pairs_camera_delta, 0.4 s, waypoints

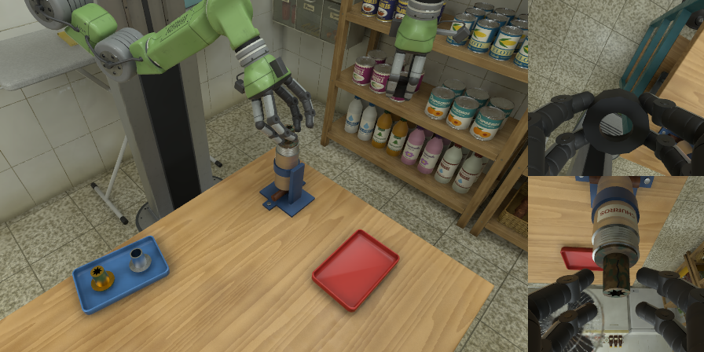R 59 -90 705, 49 83 25, 63 -54 56, 38, tips 18 -27 146, 18 27 146, -18 27 146, -18 -27 146. L 292 -193 769, 0 71 70, -34 66 -67, 39, tips 19 27 146, 18 -27 146, -18 -28 146, -18 28 146. Base. Camera 625, 0 -71 -70

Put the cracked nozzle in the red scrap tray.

R: position x=+1 y=+2 z=+1 rotation rx=-0.1 ry=+0.0 rz=-0.1 grip=-3 thumb thumb_x=+0 thumb_y=+3 thumb_z=+0 index index_x=+0 index_y=-3 index_z=+0 middle middle_x=+0 middle_y=-3 middle_z=+0 ring ring_x=+0 ring_y=+3 ring_z=+0 | L: position x=-1 y=+0 z=+0 grip=-15 thumb thumb_x=-1 thumb_y=-18 thumb_z=-6 index index_x=+1 index_y=+27 index_z=-10 middle middle_x=+1 middle_y=+27 middle_z=-9 ring ring_x=+1 ring_y=-28 ring_z=-11 | base forward=+0 left=+0 turn_left=+0.0
